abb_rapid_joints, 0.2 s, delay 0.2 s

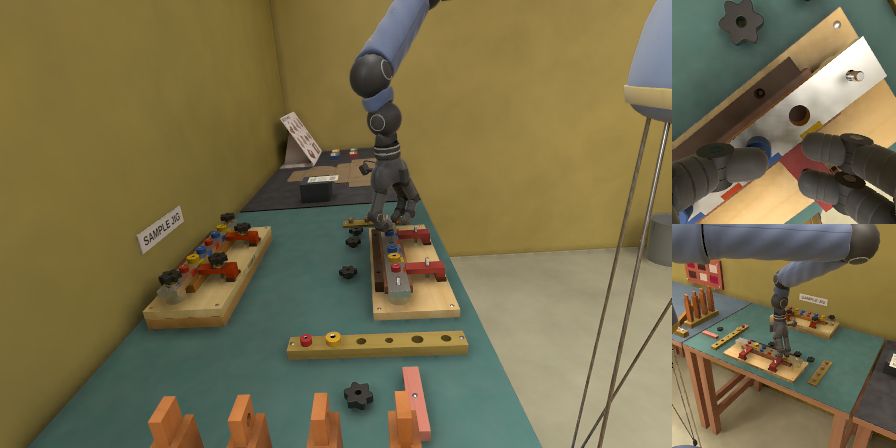R joints 91 47 -124 119 -65 -14 -77, 566 -298 71, -4 -7 -100, -56 -82 8, 23, tips 0 -23 159, 15 22 161, -15 22 160. Torso joints 873. Camera 511 585 426, 21 -91 -36, -98 -19 -9
MoveAbsJ [91.0,46.9,-124.0,119.0,-65.0,-14.4,-76.5], vmax, fine, tool0;
g_MoveTo 22.7;
Set_thumb [0.0,-23.2,158.6];
Set_index [15.2,22.2,160.8];
Set_middle [-15.2,21.9,160.5];
Set_torso [873.2];

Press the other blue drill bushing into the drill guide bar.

MoveAbsJ [90.2,46.3,-125.1,117.9,-63.7,-14.7,-77.2], vmax, fine, tool0;
g_MoveTo 22.1;
Set_thumb [0.0,-23.1,158.6];
Set_index [15.2,22.2,159.8];
Set_middle [-15.2,22.4,160.4];
Set_torso [878.6];
